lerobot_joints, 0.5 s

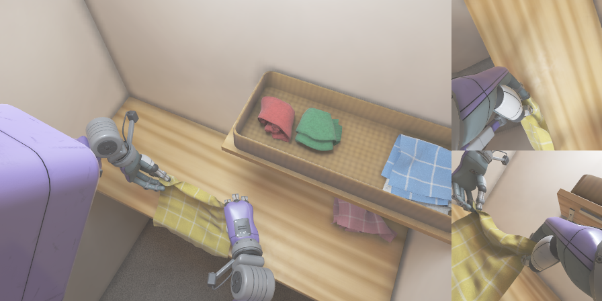R joints 4 10 -8 122 38 -44 -28, 430 -64 935, 46 31 -83, 69 46 55, 0, tips 15 44 122, 21 55 125, 5 52 124, -12 49 122. L joints 37 33 -23 110 54 -102 137, 431 135 934, 16 -79 -59, 12 -58 80, 0, tips 15 -43 122, 21 -55 125, 4 -54 124, -13 -51 122. Torso joints 505. Base. Camera 183 -213 1748, 42 26 -87, 44 -90 -5
{"right_j1.pos": 4.1, "right_j2.pos": 10.5, "right_j3.pos": -8.1, "right_j4.pos": 122.3, "right_j5.pos": 38.0, "right_j6.pos": -43.7, "right_j7.pos": -28.5, "right_grip.pos": 0, "right_thumb_x.pos": 14.9, "right_thumb_y.pos": 44.1, "right_thumb_z.pos": 122.2, "right_index_x.pos": 20.9, "right_index_y.pos": 54.8, "right_index_z.pos": 125.1, "right_middle_x.pos": 4.5, "right_middle_y.pos": 52.0, "right_middle_z.pos": 124.4, "right_ring_x.pos": -12.4, "right_ring_y.pos": 49.2, "right_ring_z.pos": 121.8, "left_j1.pos": 37.0, "left_j2.pos": 33.1, "left_j3.pos": -22.7, "left_j4.pos": 109.7, "left_j5.pos": 53.9, "left_j6.pos": -101.6, "left_j7.pos": 137.3, "left_grip.pos": 0, "left_thumb_x.pos": 14.7, "left_thumb_y.pos": -43.3, "left_thumb_z.pos": 122.4, "left_index_x.pos": 21.1, "left_index_y.pos": -55.5, "left_index_z.pos": 125.0, "left_middle_x.pos": 3.8, "left_middle_y.pos": -54.5, "left_middle_z.pos": 123.9, "left_ring_x.pos": -12.7, "left_ring_y.pos": -50.8, "left_ring_z.pos": 121.8, "t1.pos": 504.9, "forward.pos": 0.0, "left.pos": 0.0, "turn_left.pos": 0.0}

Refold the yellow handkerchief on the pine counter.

{"right_j1.pos": 10.1, "right_j2.pos": 6.1, "right_j3.pos": -11.6, "right_j4.pos": 114.5, "right_j5.pos": 19.7, "right_j6.pos": -41.2, "right_j7.pos": -14.6, "right_grip.pos": 0, "right_thumb_x.pos": 16.3, "right_thumb_y.pos": 53.5, "right_thumb_z.pos": 118.5, "right_index_x.pos": 20.7, "right_index_y.pos": 47.1, "right_index_z.pos": 121.8, "right_middle_x.pos": 4.7, "right_middle_y.pos": 49.6, "right_middle_z.pos": 123.4, "right_ring_x.pos": -12.4, "right_ring_y.pos": 49.2, "right_ring_z.pos": 121.8, "left_j1.pos": 44.8, "left_j2.pos": 29.0, "left_j3.pos": -27.9, "left_j4.pos": 96.6, "left_j5.pos": 49.4, "left_j6.pos": -100.3, "left_j7.pos": 133.3, "left_grip.pos": 0, "left_thumb_x.pos": 16.6, "left_thumb_y.pos": -52.9, "left_thumb_z.pos": 118.3, "left_index_x.pos": 19.9, "left_index_y.pos": -46.8, "left_index_z.pos": 121.8, "left_middle_x.pos": 4.0, "left_middle_y.pos": -53.0, "left_middle_z.pos": 123.0, "left_ring_x.pos": -12.7, "left_ring_y.pos": -51.2, "left_ring_z.pos": 121.8, "t1.pos": 505.3, "forward.pos": -0.2, "left.pos": 0.0, "turn_left.pos": 0.0}
